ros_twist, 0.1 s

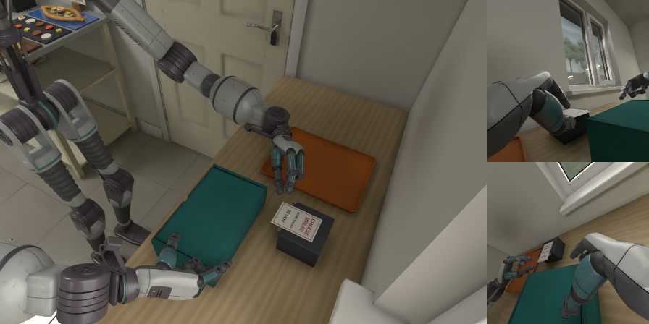R 699 -197 118, -5 91 -42, 97 -5 -23, 79, tips 5 -11 150, 21 123 154, 9 54 93. L 799 74 97, 30 -80 -52, -61 26 -75, 11, tips 22 -36 153, 23 -80 155, 8 -54 93. Base. Camera 919 -467 783, -28 61 -74, 89 45 3

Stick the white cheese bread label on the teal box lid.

right_twist: {linear: {x: -0.016, y: 0.030, z: 0.039}, angular: {x: -0.59, y: -0.11, z: -0.08}}
right_gripper: {position: 0.075}
right_thumb: {thumb_x: 0.019, thumb_y: 0.007, thumb_z: 0.007}
right_index: {index_x: 0.000, index_y: 0.000, index_z: 0.000}
right_middle: {middle_x: 0.000, middle_y: 0.000, middle_z: 0.000}
left_twist: {linear: {x: 0.008, y: -0.025, z: -0.034}, angular: {x: 0.00, y: 0.00, z: 0.00}}
left_gripper: {position: 0.011}
left_thumb: {thumb_x: 0.000, thumb_y: 0.000, thumb_z: 0.000}
left_index: {index_x: 0.000, index_y: 0.000, index_z: 0.000}
left_middle: {middle_x: 0.000, middle_y: 0.000, middle_z: 0.000}
cmd_vel: {linear: {x: 0.000, y: 0.000}, angular: {z: 0.00}}
